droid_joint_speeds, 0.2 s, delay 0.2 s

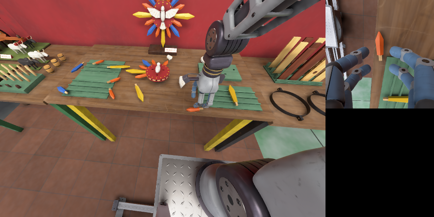R joints -13 2 139 -1 38 6, 623 67 923, 2 -1 -100, 99 13 2, 35, tips 19 -26 147, 18 26 146, -18 26 146, -18 -25 146. Torso joints 339. Base. Camera 306 197 1299, 56 6 -83, 10 -100 0

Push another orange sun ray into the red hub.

[0.00, 0.00, 0.00, 0.00, 0.00, 0.00, 0.71, 0.000, 0.000, 0.000, 0.000, 0.000, 0.000, 0.000, 0.000, 0.000, 0.000, 0.000, 0.000, 0.000, 0.000, 0.000, 0.00]
